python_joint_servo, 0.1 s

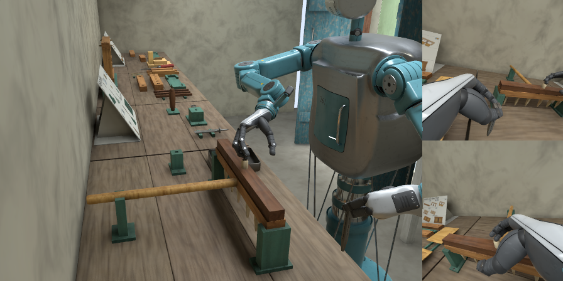R joints 88 -1 -90 92 27 -55 128, 491 232 199, 2 77 -64, 100 -1 1, 58, tips 15 10 124, 21 83 126, 5 83 125. L joints 0 46 52 88 98 -90 7, 390 509 180, 17 -80 -58, -98 -20 0, 4, tips 16 -34 124, 16 -60 126, 7 -45 63. Torso joints 271. Base. Camera 844 1089 594, -23 -90 -37, -97 25 0
right.servo_j([1.533, -0.019, -1.569, 1.607, 0.474, -0.964, 2.236])
right.gripper.move(0.058)
right.move_thumb(0.015, 0.010, 0.124)
right.move_index(0.021, 0.083, 0.126)
right.move_middle(0.005, 0.083, 0.125)
left.servo_j([0.001, 0.808, 0.901, 1.541, 1.703, -1.563, 0.122])
left.gripper.move(0.004)
left.move_thumb(0.016, -0.034, 0.124)
left.move_index(0.016, -0.060, 0.126)
left.move_middle(0.007, -0.045, 0.063)
torso.move(0.271)
base.move(0.000, 0.000, 0.000)

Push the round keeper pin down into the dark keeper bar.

right.servo_j([1.525, -0.024, -1.574, 1.595, 0.481, -0.959, 2.234])
right.move_middle(0.004, 0.084, 0.125)
left.servo_j([0.003, 0.810, 0.899, 1.537, 1.703, -1.563, 0.121])
left.gripper.move(0.000)
left.move_thumb(0.017, -0.045, 0.121)
left.move_index(0.018, -0.048, 0.122)
